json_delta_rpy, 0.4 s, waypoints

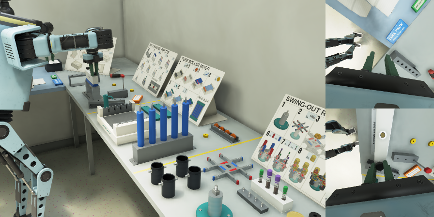R 459 -153 971, 0 0 -100, 100 -5 0, 20. L 418 267 993, -1 1 -100, 100 1 -1, 30. Base. Camera -666 -1689 1508, 69 61 -38, 66 -75 0

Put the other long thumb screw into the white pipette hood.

{"right": {"position": {"x": 0.1, "y": -0.3, "z": 0.1}, "rotation": {"roll": 0.0, "pitch": 0.0, "yaw": 0.1}, "grip": 0.30}, "base": {"forward": 0.1, "left": -0.2, "turn_left": 0.0}}
